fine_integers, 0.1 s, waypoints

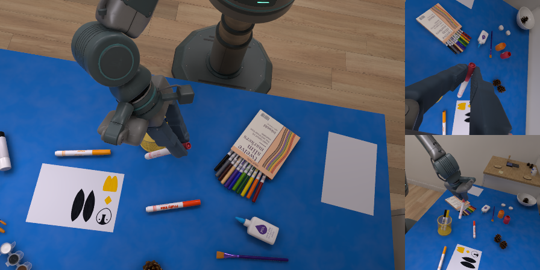R 732 -149 234, 23 48 -84, 97 -11 20, 11. Camera 915 -141 843, -34 5 -94, -13 99 10
73206,-14884,23396,-20596,-19511,-7713,1129

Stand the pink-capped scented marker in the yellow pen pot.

68784,-19517,27396,-19159,-16500,-9698,0
